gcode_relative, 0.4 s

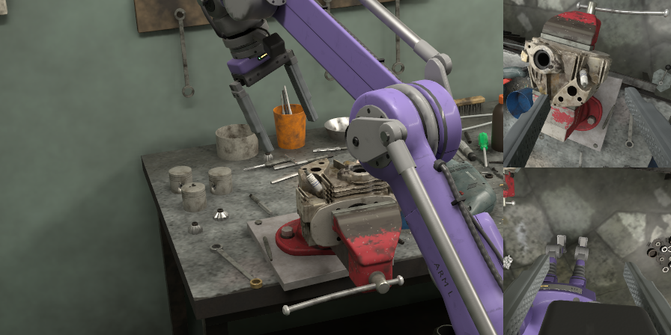R 400 -108 1277, 0 0 -100, 0 -100 0, 80. L 547 263 1123, -5 -33 -94, -33 90 -30, 80. Camera -617 589 1576, 90 -20 -39, -25 -97 -7

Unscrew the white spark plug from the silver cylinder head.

T1 G91 G1 X0.1 Y0.0 Z0.0
T2 G91 G1 X12.8 Y-11.6 Z-42.8 A-2.8 B1.3 C2.1 S80.0
